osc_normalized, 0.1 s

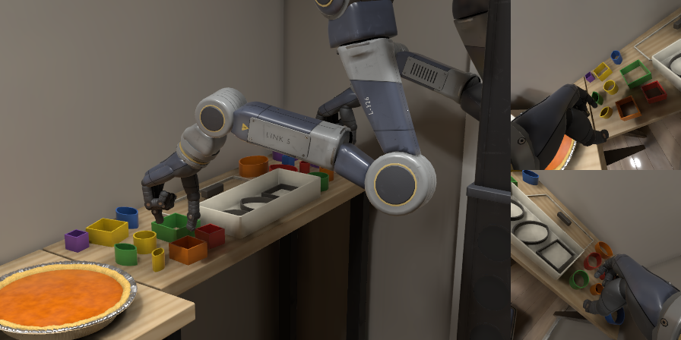R 370 -242 99, 0 0 -100, 99 16 0, 33, tips 15 13 125, 15 78 126, 6 44 74, -10 40 66, -21 39 60. L 372 298 96, 0 0 -100, -100 -10 0, 33, tips 15 -13 125, 15 -78 126, 6 -44 74, -10 -40 67, -21 -39 60. Base. Camera -519 1290 611, 56 -77 -31, -81 -58 -1

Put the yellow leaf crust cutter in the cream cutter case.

[0.130, -0.055, -0.005, 0.000, -0.002, 0.037, 0.53, 0.000, 0.012, 0.001, 0.000, 0.000, 0.000, 0.000, 0.000, 0.000, 0.000, 0.000, 0.000, 0.000, 0.000, 0.000, 0.042, 0.014, -0.066, 0.004, 0.004, 0.009, 0.58, 0.000, -0.016, 0.001, 0.000, 0.000, 0.000, 0.000, 0.000, 0.000, 0.000, 0.000, 0.000, 0.000, 0.000, 0.000, 0.000, 0.000, 0.000]
